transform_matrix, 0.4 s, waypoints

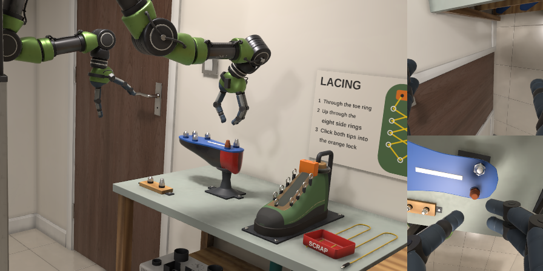R 610 -137 1040, 0 0 -100, 55 -84 0, 25, tips 0 -22 145, 12 21 146, -12 21 146. L 358 263 1038, 53 8 -85, -84 -13 -53, 126, tips 0 75 145, 12 -74 147, -12 -74 147. Base. Camera -213 -1488 1287, 47 86 -19, 88 -46 6
right matrix: 0.836 0.548 -0.001 0.610 0.548 -0.836 0.002 -0.137 0.000 -0.002 -1.000 1.040; gripper: 0.025; thumb: 0.000 -0.022 0.145; index: 0.012 0.021 0.146; middle: -0.012 0.021 0.146
left matrix: 0.150 -0.836 0.528 0.358 -0.989 -0.128 0.078 0.263 0.002 -0.534 -0.846 1.038; gripper: 0.126; thumb: 0.000 0.075 0.145; index: 0.012 -0.074 0.147; middle: -0.012 -0.074 0.147
base: 0.000 0.000 0.000

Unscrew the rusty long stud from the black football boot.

right matrix: 0.836 0.548 -0.004 0.615 0.548 -0.836 0.002 -0.137 -0.002 -0.004 -1.000 1.038
left matrix: 0.150 -0.837 0.526 0.364 -0.989 -0.128 0.078 0.263 0.002 -0.531 -0.847 1.036
